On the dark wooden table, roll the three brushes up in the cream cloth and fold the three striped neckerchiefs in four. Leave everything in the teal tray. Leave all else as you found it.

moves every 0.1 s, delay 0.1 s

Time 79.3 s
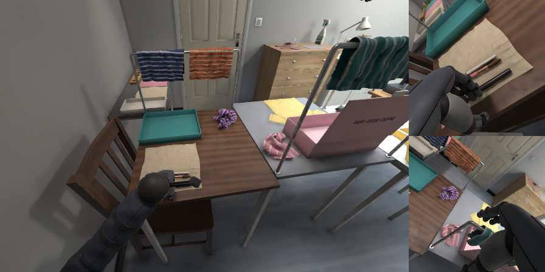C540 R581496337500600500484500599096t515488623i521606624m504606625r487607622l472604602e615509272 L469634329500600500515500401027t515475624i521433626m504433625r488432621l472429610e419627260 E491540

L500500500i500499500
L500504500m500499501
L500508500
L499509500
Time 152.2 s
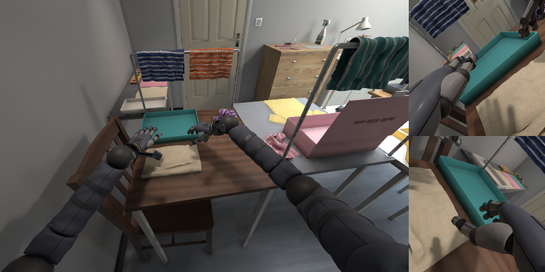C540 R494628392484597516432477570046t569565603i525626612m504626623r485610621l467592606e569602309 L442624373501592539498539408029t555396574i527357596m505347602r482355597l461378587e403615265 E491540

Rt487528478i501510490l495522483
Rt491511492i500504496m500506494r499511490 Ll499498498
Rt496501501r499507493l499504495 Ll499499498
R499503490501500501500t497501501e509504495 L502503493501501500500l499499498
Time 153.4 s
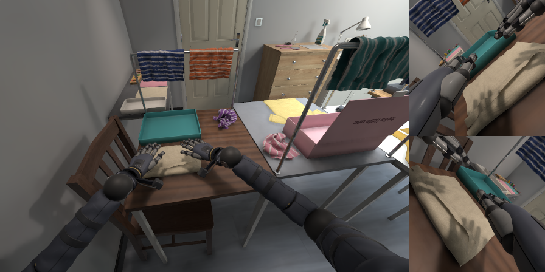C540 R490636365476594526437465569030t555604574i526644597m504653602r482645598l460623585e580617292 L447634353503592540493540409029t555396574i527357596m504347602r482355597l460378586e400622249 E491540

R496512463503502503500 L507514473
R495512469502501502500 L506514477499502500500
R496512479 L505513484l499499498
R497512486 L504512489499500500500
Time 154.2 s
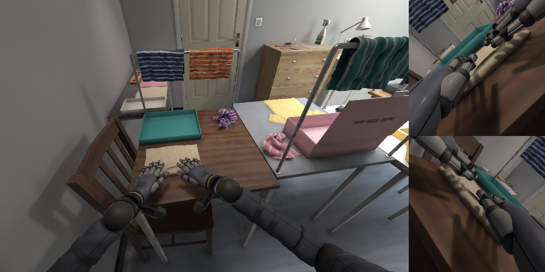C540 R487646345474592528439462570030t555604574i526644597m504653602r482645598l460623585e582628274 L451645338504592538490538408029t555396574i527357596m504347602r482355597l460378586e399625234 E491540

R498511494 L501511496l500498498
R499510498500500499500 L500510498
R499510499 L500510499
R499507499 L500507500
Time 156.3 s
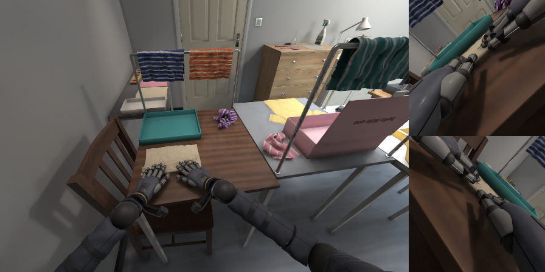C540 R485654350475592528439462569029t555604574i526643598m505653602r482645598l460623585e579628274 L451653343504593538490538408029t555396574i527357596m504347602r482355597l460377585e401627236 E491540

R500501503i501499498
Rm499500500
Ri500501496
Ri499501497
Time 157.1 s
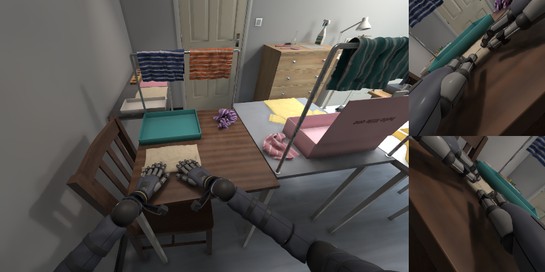C540 R485655351475593528439462569029t555604574i527644595m504653602r482645598l460623585e578628275 L451653344504593538490538408029t555396574i527357596m504347602r482355597l460377585e402627237 E491540

R499500507i500500501 L499500507
R498500510 L498500509
R498500510 L498501510
R499500510 L499500510
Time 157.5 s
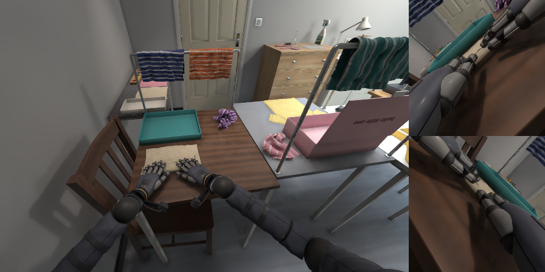C540 R485654354475593528439462569029t555604574i527644596m504653602r482645598l460623585e577627277 L450654347504593538490538408029t555396574i527357596m504347602r482355597l460377585e402626239 E491540

R499500509 L499500509
R499500509 L499500509
R498500509 L498500510
R498501509 L498500509
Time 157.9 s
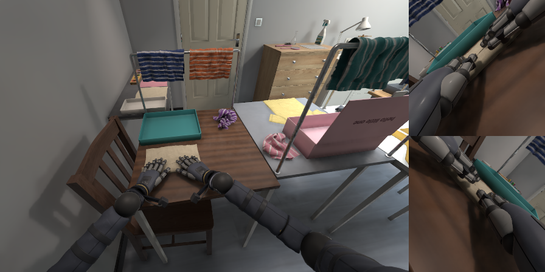C540 R484655358475593528439462570029t555604574i527644596m504653602r482645598l460623585e576626280 L450654351504593538490538408029t555396574i527357596m504347602r482355597l460377585e403626242 E491540

R498500509 L499500509
R499500509 L499499509
R499500509 L498500509
R499500510 L498500509
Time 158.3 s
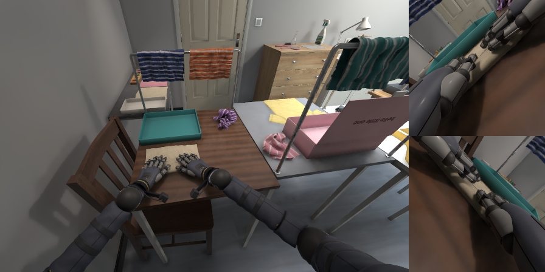C540 R484655362475593528439462569029t555604574i527644596m504653602r482645598l460623585e574625283 L449654355504593538490538408029t555396574i527357596m504347602r482355597l460377585e403626245 E491540

R498500509 L499500510
R499500509 L499500510
R499500509 L499500509
R499500506 L499500506
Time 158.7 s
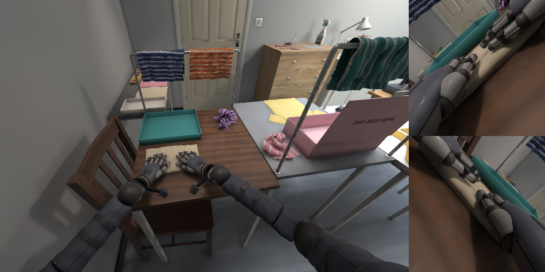C540 R483655366475593528439462569029t555604574i527644596m504653602r482645598l460623585e573624286 L448654359504593538490538408029t555396574i527357596m504347602r482355597l460377585e404625249 E491540

hold
R500499500
hold
hold
R500502501 L500502500
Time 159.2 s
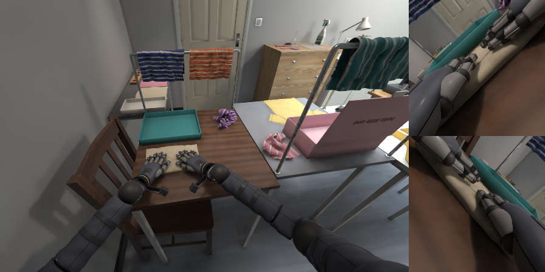C540 R483655367475593528439462569029t555604574i527644596m504653602r482645598l460623585e572623287 L448654361504592538490538408029t555396574i527357596m504347602r482355597l460377585e404625250 E491540

R500504501501500501500 L500504500
R499504502 L500505501
R499503503501500501500 L500504502
R499503504 L499502505
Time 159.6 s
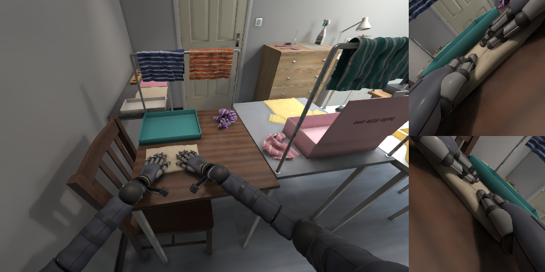C540 R483656368474592529439461569029t555604574i527644596m504653602r482645598l460623585e572624287 L448656361504593538490538408029t555396574i527357596m504347602r482355597l460377585e405625250 E491540

R499503506 L498501507
R499502509t500499501 L499500508
R499502510 L499500509
R499502510 L499500510
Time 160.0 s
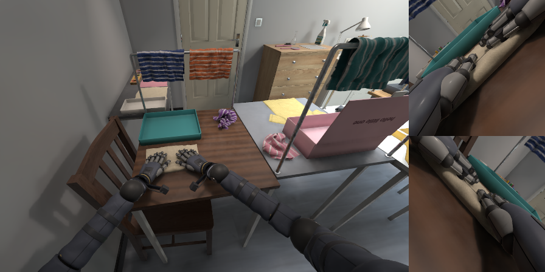C540 R482656371473592530439460569029t556604574i527644596m504653602r482645598l460623585e571623288 L448656364504592538490538408029t556396574i527357596m504347602r482355597l460377585e406624252 E491540

R499502509t500499501 L499500509e499495509
R499502509t500499502 L498500509e499495509
R499502509 L498500510
R499502510 L499499510
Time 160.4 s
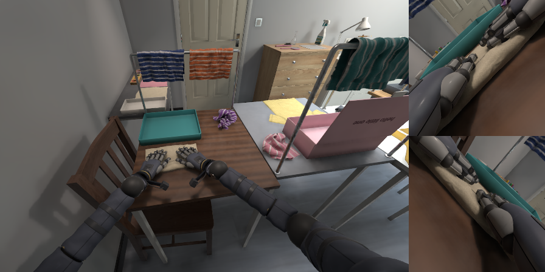C540 R481656375473592530439460569030t557603574i527644596m504653602r482645598l460623585e569621291 L447656368504593538490538408029t556396574i527357596m504347602r482355597l460377585e406623255 E491540

R499502510t498500501 L499499509
R499502509 L498500509
R499502509t498501501 L498499509
R499502510 L498499509
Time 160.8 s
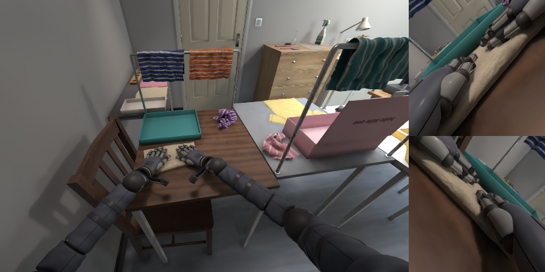C540 R481656379473592529439460569030t556603575i527644596m504653602r482645598l460623585e567619294 L446656372504592538490538408029t556396574i527357596m504347602r482355597l460377585e407622259 E491540

R499502510 L499500509
R499502510t499500500 L499500510
R499503509 L499499510
R499503509t498501500 L498499509
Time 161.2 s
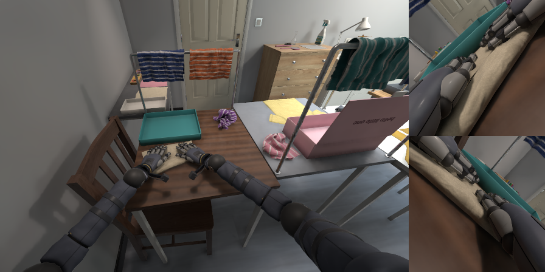C540 R480656383473592530439460569030t557603575i527644596m504653602r482645598l460623585e565617297 L446655376504593538490538408029t556396574i527357596m504347602r482355597l460377585e408621262 E491540

R499503509500500500500 L498499509
R499503507t497501501 L499501506
Rt497501501
L500500501
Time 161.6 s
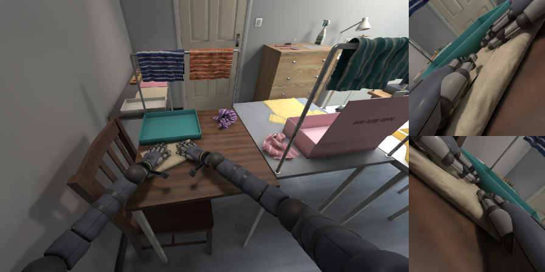C540 R480656386473592530439460569029t555604575i527644596m504653602r482645598l460623585e564615299 L445655379504593538490538408029t556396574i527357596m504347602r482355597l460377585e409619265 E491540

hold
Rt501499500
R501503497t501499500 L500495497
R501503493t502499500 L499489493
R502502490 L498488491
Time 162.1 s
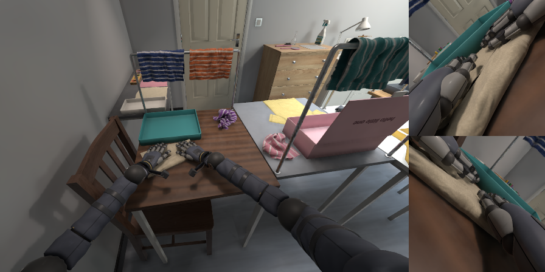C540 R480656386473592530439460569029t553605574i527644596m504653602r482645598l460623585e564615299 L445654379504593538490538408029t556396574i527357596m504347602r482355597l460377585e408619264 E491540

R502502490 L498491491
R502502490t502499501 L499494492
R502502490 L499494493
R502503490t502499501 L499493493
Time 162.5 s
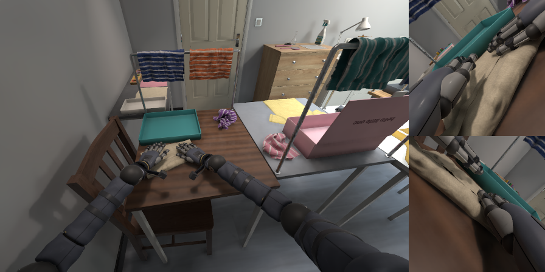C540 R481656382473592530440460569029t554605574i527644596m504653602r482645598l460623585e566618296 L445650375504592538490538408029t556396574i527357596m504347602r482355597l460377585e405619262 E491540

R502503490t502499501 L499493492
R502503490 L499494492
R502502490t503498501 L499494493
R501502493 L499496495
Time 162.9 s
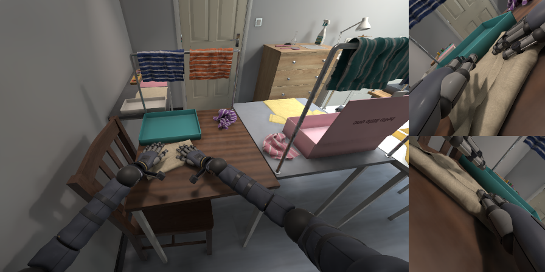C540 R481657378473592530440460569029t556604574i527644596m504653602r482645598l460623585e568620293 L444647372504592538490538408029t556396574i527357596m504347602r482355597l460377585e403619260 E491540

Rt502498501
Rt501499501
hold
hold
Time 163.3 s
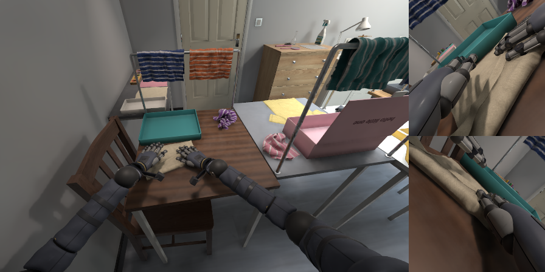C540 R481656376473592529440460569030t556604574i527644596m504653602r482645598l460623585e568620292 L444646370504593538490538408029t556396574i527357596m504347602r482355597l460377585e402619259 E491540

hold
R501502495t500499501 L500498499
R502502491 L500497499
R503502489 L499496498
R503502489t501499501 L499495498
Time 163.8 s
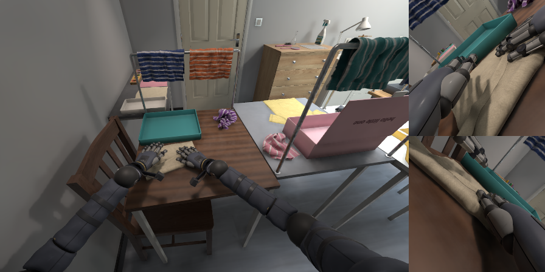C540 R482656375473592529440460569030t555604574i527644596m504653602r482645598l460623585e569621291 L444646370504593538490538408029t556396574i527357596m504347602r482355597l460377585e402619258 E491540

R503503489e508503494 L499496498
R504502489 L499496499
R504502489 L499496499
R503502489 L499496498
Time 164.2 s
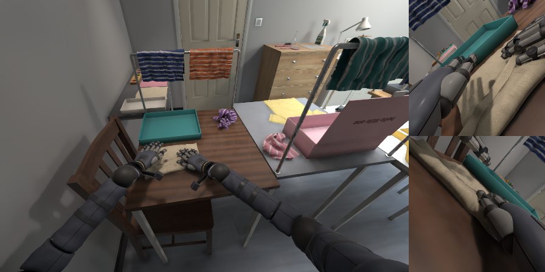C540 R483656370473592530440460569030t555604574i527644596m504653602r482645598l460623585e572622288 L444643369504593538490538408029t556396574i527357596m504347602r482355597l460377585e401619258 E491540

R503502489 L499496498
R503502490 L499496498
R503502490 L500496498
R503502489t500500501 L500496498
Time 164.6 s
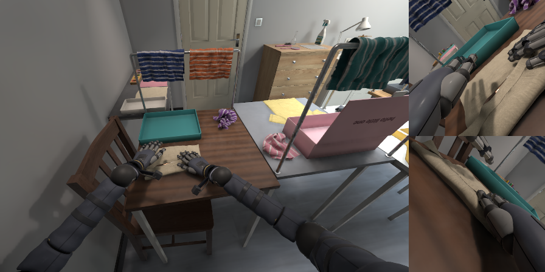C540 R484656366473592529440460569030t555604574i527644596m504653602r482645598l460623585e574624285 L443642368504592538490538408029t556396574i527357596m504347602r482355597l460377585e400618258 E491540

R503502489t501500500 L499496498
R503502490 L499496499
R502502494
R501502497t502498501 L500499500
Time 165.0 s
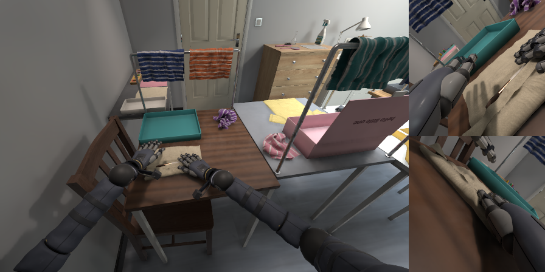C540 R485656362473592530440460569029t555605574i527644596m504653602r482645598l460623585e576625282 L443640368504592538490538408029t556396574i527357596m504347602r482355597l460377585e400618258 E491540

hold
hold
Rt503498502
hold
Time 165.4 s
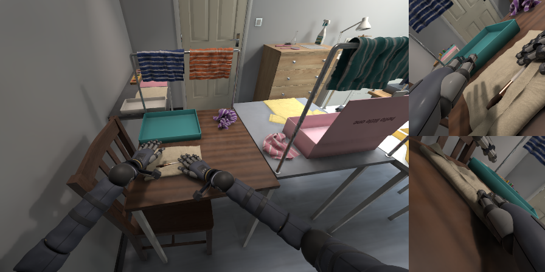C540 R485656362473592530440460569030t555604574i527644596m504653602r482645598l460623585e576625282 L443640368504592538490538408029t556396574i527357596m504347602r482355597l460377585e399618258 E491540

hold
hold
hold
R500499499t501498501 L499497500
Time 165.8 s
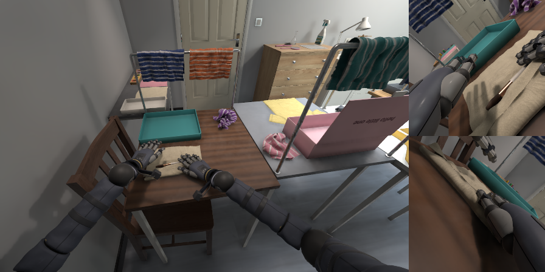C540 R485656362473592530440460569030t556604574i527644596m504653602r482645598l460623585e576625282 L443640368504592538490538408029t556396574i527357596m504347602r482355597l460377585e399618258 E491540

R500496499 L498494501
R500493500t501499501 L497493501
R499490501500500499500t500501500 L496492503499500500500
R490483502497504498500t498502499 L492484513497498500500
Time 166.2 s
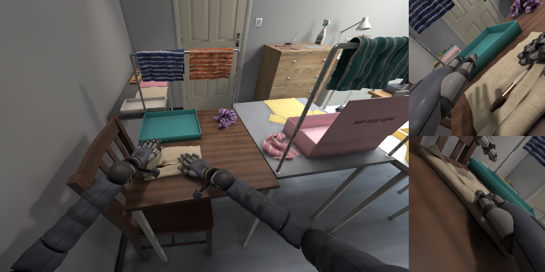C540 R485654361473592529439460569031t557602575i527644596m504653602r482645598l460623585e577625282 L442637368504593538490538408029t556396574i527357596m504347602r482355597l460377585e399617258 E491540

R479476504495507496500t498501499 L488476525494497500500
R473472505494509495500 L486473530493497500500
R474473505493510494500 L486474529493497501500e503474533
R480477503492510495500t501500500e469488522 L488478522494497501500
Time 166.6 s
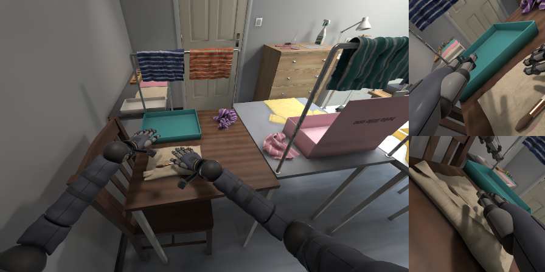C540 R477644363482595525445469578030t555604574i527644596m504653602r482645598l460623585e566625286 L437628378503595530493530405029t556396574i527357596m504347602r482355597l460377585e399610268 E491540

R486480503492511496500e477483524 L490483515495497500500
R489482503492511496500e476484520 L492486511496497500500
R489483503492511495500 L491486510496498500500
R489483502492512495500 L490487510496498500500
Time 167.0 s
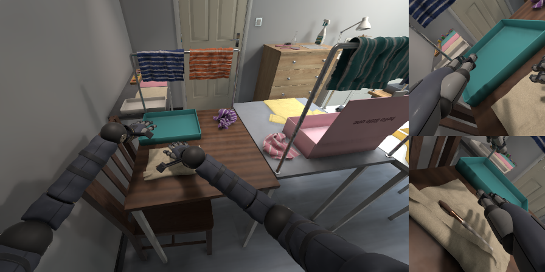C540 R471636364491599515457483589030t556604574i527644596m504653602r482645598l460623585e554619296 L433621384501597522497522403029t556396574i527357596m504347602r482355597l460377585e401602278 E491540

R489484502493511496500 L491488510496498500500
R493490501496506498500 L495493506
R498496500498502499500 L499497502
R501500500
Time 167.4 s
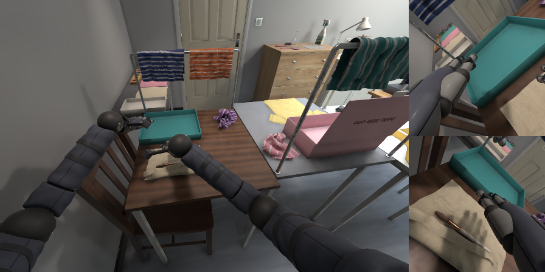C540 R468631364497600507468493595030t556604574i527644596m504653602r482645598l460623585e543614300 L430617387501598518499518402029t556396574i527357596m504347602r482355597l460377585e402597283 E491540

hold
Ri500499501
Rt510492504i499495506m500498502
Rt522467520i497484515m500488511r501494506l501499502
Rt514438538i496476520m500474518r503484514l503496506
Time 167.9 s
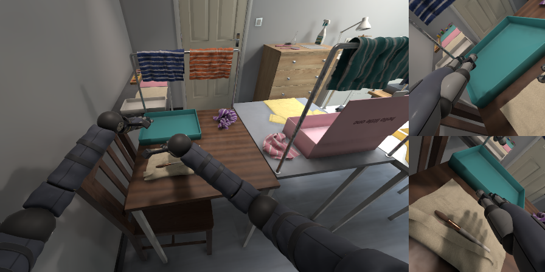C540 R468631364498600506468493595030t557603575i527642598m504653603r482645598l460623585e542613300 L430617387501598518499518402029t556396574i527357596m504347602r482355597l460377585e402597283 E491540

Rt480415544i495469520m500465517r504470520l507489512
Rt442414530m500470512r504471517l509488512
Rt446443513i498486507m500480506r502479510l508487511
Rt468470499m500489502r501490504l505492506
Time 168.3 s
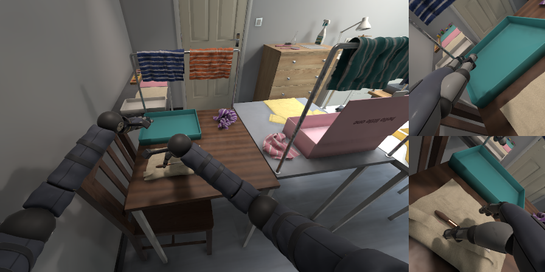C540 R468631364498600506468493595081t551518624i521611622m504617623r486617618l467613596e542613300 L430617387501598518499518402029t556396574i527357596m504347602r482355597l460377585e402597283 E491540

Rt486489497l502495504
Rt495495498m500498500
Li500500501
Rl501500500 Lt511508504i499504506m500502502r500500501
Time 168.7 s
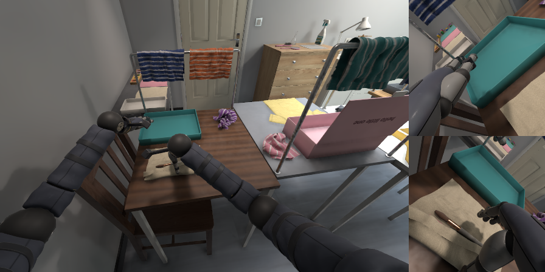C540 R468631364498600506468493595096t516488623i521606624m504606625r487608622l471605602e542613300 L430617387501598518499518402029t556396574i527357596m504347602r482355597l460377585e402597283 E491540

Lt523533521i497513514m500512511r501505506l501502502
Lt514562539i495528523m500528519r503517515l504506507
Lt480586546i496528520m499534519r504524518l508512513
Lt441587531i497520512m499531512r504526515l509514513
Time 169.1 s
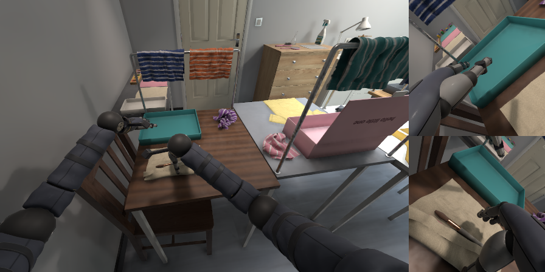C540 R468631364498600506468493595096t516488623i521606624m504606625r487608622l472605602e542613300 L430617387501598518499518402045t577425593i524370610m505360613r483361604l462379587e402597283 E491540

Lt449558512i499513506r502521510l507510509
Lt466530499m500511501r501514506l503504503
Ll502504503
Lt493504499
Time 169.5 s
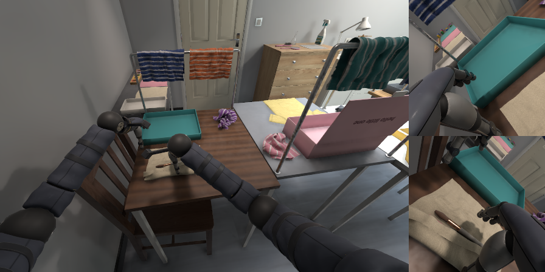C540 R468631364498600506468493595096t516488623i521606624m504606625r487608622l472605602e542613300 L430617387501598518499518402096t522509624i521393624m504391625r487390621l471393601e402597283 E491540

Lr500501500
hold
hold
hold
hold
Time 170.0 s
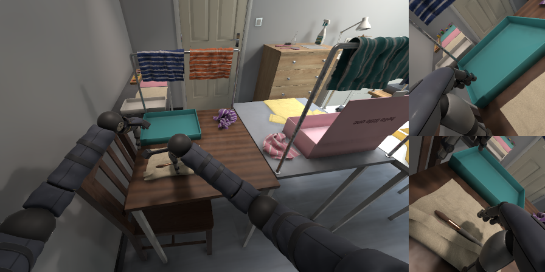C540 R468631364498600506468493595096t516488623i521606624m504606625r487608622l472605602e542613300 L430617387501598518499518402096t515512623i521394624m504393625r487393622l472395602e402597283 E491540

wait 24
R496506498498502500500t499504501i500497501m500496500r500495500l500497502
R492512497496504499500t499506502i500496501
R492516496495504498500i500496501m500495500r500495500l500497502e492496502
R495515496495505498500t500507501m500499500r500497500l500497502e499493506
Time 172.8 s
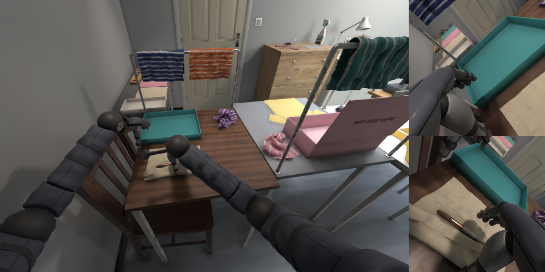C540 R466633364498600504471496596096t515490624i521603625m504603625r487603622l472602603e540613300 L429617387500598518499518402096t515513623i521394624m504393625r487393622l472395602e402597283 E491540

R498513498496505499500t500510501i500497501e501494505
R499511499498504500500t500501500i500499500m500499500e500496503
R499509499499502500500t500502501i500496501m500496501r500499500e502497503
R500507500499501500500t500495499i500500499m500497500e502497503
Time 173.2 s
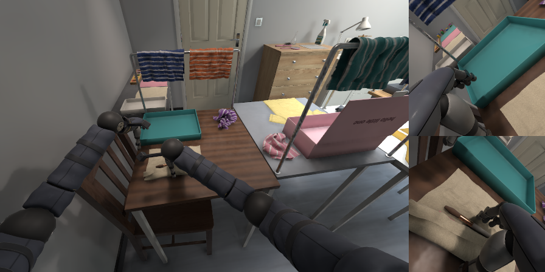C540 R465639362500600498477502597087t515499625i521600626m504602625r487601622l472599605e539611301 L430617387501598518499518402096t515513623i521394624m504393625r487393622l472395602e402597283 E491540

R500504500e501499502
R500503500t500499499i500499499m500498499r500497500l500498501
R500502501t500503501i500499501m500499500
R500500502t500503500i500496500m500497500r500497500l500499500
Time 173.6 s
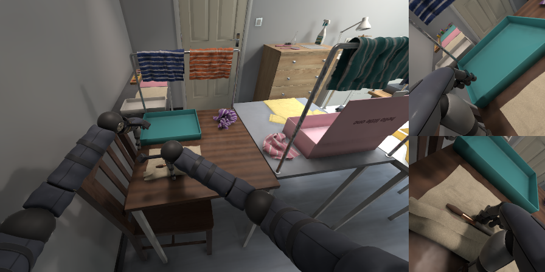C540 R465642362500600497478503598088t515495624i521599625m504598625r487599622l472599605e540610302 L430617387501598518499518402096t515513623i521394624m504393625r487393622l472395602e402597283 E491540

R499499502t500503500i500497500m500499500r500494500l501495502
R499500503t500506500i500496500m500498500
R499500503499500499500t500503500i500497500m500495500r500497500l500498501
R499499503498500499500i500498500m500498500r500497500l500497501
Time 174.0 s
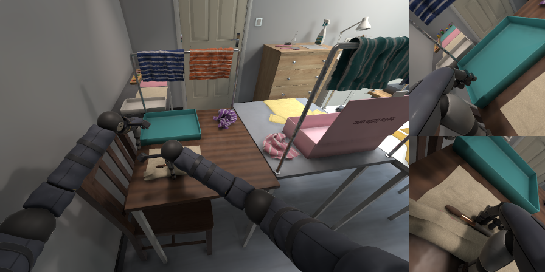C540 R464642363500600497478503598081t515500625i521595626m504596625r487593622l473594607e540610303 L430617387501598518499518402096t515513623i521394624m504393625r487393622l472395602e402597283 E491540

R499499503498500500500m500497500
R500499503498500500500t500502499i500496499m500495500r500495500l500496502e500492507
R500499503497500499500e500489509
R500499504497500499500t500503500i500495500m500495500r500495500l500496501e499489508
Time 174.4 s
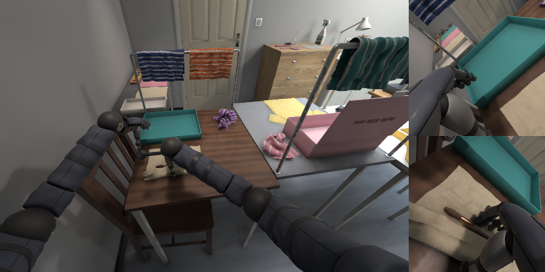C540 R464641365501600494478506597075t515502625i521591625m504592625r487590622l472591608e539608304 L430617387501598518499518402096t515513623i521394624m504393625r487393622l472395602e402597283 E491540

R499499503497500500500t500506500i500495500m500495500e498491507
R499499503497500500500t500505500m500499500r500495500l500495500e499491506
Rt500509500i500495500m500499500r500496500l500496500
Rt500509500i500494500m500498500r500495500l500495500
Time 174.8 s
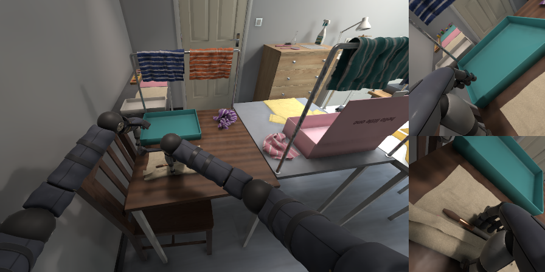C540 R464641366502599489478511597063t515508624i521585625m504586625r488584622l472586609e538603307 L430617387501598518499518402096t515513623i521394624m504393625r487393622l472395602e402597283 E491540

Rt499500500i500501500m500498500r500502500l500503500
Rt500497500l500503500
Rt500495500l500504500
Rt500498500l500501500
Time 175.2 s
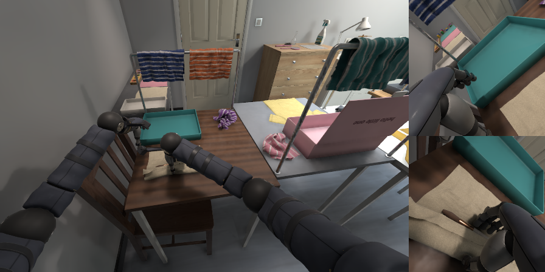C540 R464641366502599489478511597058t515511624i521583625m504585625r487583622l472586609e538603307 L430617387501598518499518402096t515513623i521394624m504393625r487393622l472395602e402597283 E491540

hold
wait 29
R500499500501500500500
R500499500503500500500t500503500i500497500m500497500r500498500l500497500
R501499499t500505500m500499500r500494500l500494500
